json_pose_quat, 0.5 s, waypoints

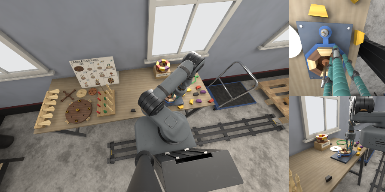R 376 -209 66, 0 0 -100, -70 -71 0, 38. Base. Camera 3 159 938, 46 -7 -89, -16 -99 0
{"arm": {"position": [0.376, -0.209, 0.066], "rotation": [0.001, -0.925, 0.380, -0.001], "gripper": 0.038}, "base": [0.000, 0.000, 0.000]}

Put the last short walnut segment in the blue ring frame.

{"arm": {"gripper": 0.049}}
